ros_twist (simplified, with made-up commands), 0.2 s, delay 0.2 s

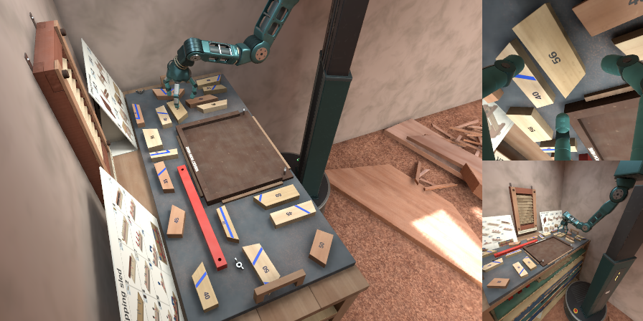R 532 204 109, 11 6 -99, -88 47 -6, 91, tips 0 -54 153, 47 27 153, -46 27 153. Base. Camera 199 1278 872, 5 -69 -72, -100 -7 1

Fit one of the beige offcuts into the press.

twist: {linear: {x: 0.019, y: 0.009, z: -0.021}, angular: {x: -0.08, y: 0.15, z: 0.00}}
gripper: {position: 0.092}
thumb: {thumb_x: 0.000, thumb_y: 0.000, thumb_z: 0.000}
index: {index_x: 0.000, index_y: 0.000, index_z: 0.000}
middle: {middle_x: 0.000, middle_y: 0.000, middle_z: 0.000}
cmd_vel: {linear: {x: 0.000, y: 0.000}, angular: {z: 0.00}}
